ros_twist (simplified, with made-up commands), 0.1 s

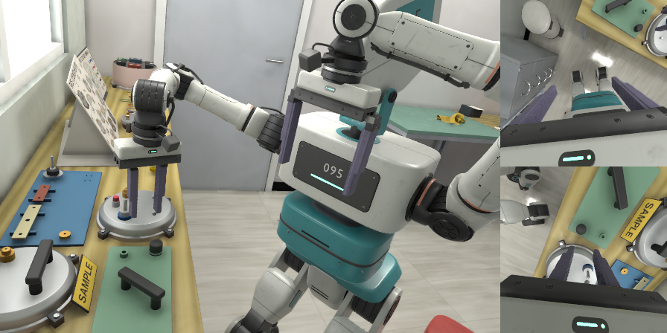R 439 -277 902, 0 0 -100, 97 -25 0, 44. L 303 36 1103, 0 0 -100, 0 -100 0, 128. Base. Camera 839 305 1360, -72 -56 -42, -66 73 16

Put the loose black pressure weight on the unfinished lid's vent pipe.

right_twist: {linear: {x: -0.008, y: 0.105, z: -0.071}, angular: {x: 0.05, y: 0.04, z: 0.55}}
right_gripper: {position: 0.044}
left_twist: {linear: {x: 0.000, y: 0.000, z: 0.000}, angular: {x: 0.00, y: 0.00, z: 0.00}}
left_gripper: {position: 0.128}
cmd_vel: {linear: {x: 0.000, y: 0.000}, angular: {z: 0.00}}
